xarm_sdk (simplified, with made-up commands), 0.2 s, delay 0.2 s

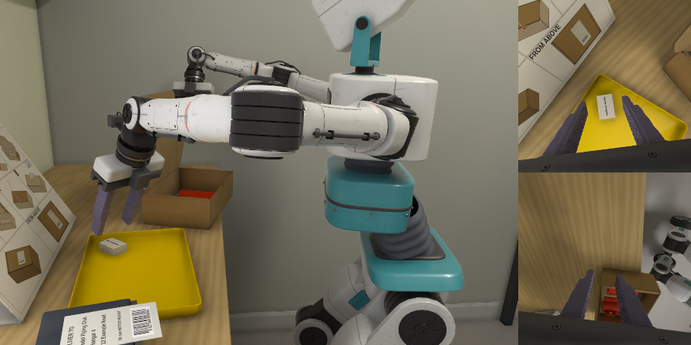R 579 -278 968, 0 37 -93, -100 1 1, 38. L 574 253 871, 39 -18 -90, -44 -90 -1, 61. Base. Camera 181 967 1201, 12 -96 -27, -99 -14 3
right.set_servo_cartesian([578.6, -278.0, 967.9, 179.6, 21.9, -90.5])
right.set_gripper_position(249)
left.set_servo_cartesian([574.1, 253.5, 870.9, -179.5, -25.7, -26.2])
left.set_gripper_position(403)
base.move(0.0, 0.0, 0.0)

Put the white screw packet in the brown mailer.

right.set_servo_cartesian([578.4, -278.2, 968.2, 179.6, 21.9, -90.4])
left.set_servo_cartesian([572.5, 253.3, 855.4, -179.3, -25.8, -26.1])
left.set_gripper_position(277)
